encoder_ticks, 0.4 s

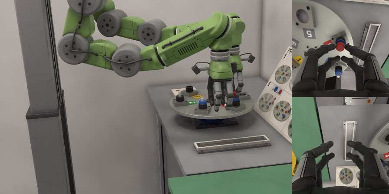R joints 12 -19 80 53 116 153 13, 476 -284 182, 0 0 -100, -1 100 0, 34, tips 19 -25 146, 18 25 146, -18 24 147, -18 -25 147. L joints -29 34 32 36 135 127 -103, 578 -81 149, 0 0 -100, 6 -100 0, 21, tips 18 18 145, 18 -20 145, -18 -6 146, -18 10 146. Torso joints 814. Base. Camera 111 -1532 645, 9 94 -31, 99 -12 -6
2188,1829,2961,2657,3366,3786,2196,34,19,-25,146,18,25,146,-18,24,147,-18,-25,147,1714,2432,2414,2457,3579,3498,877,21,18,18,145,18,-20,145,-18,-6,146,-18,10,146,814,0,0,2048

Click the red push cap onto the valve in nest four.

2187,1830,2960,2657,3366,3786,2197,34,19,-25,146,18,26,147,-18,25,147,-18,-24,147,1736,2395,2495,2456,3531,3572,808,48,18,30,147,18,-32,147,-18,-30,147,-18,30,147,814,0,0,2048
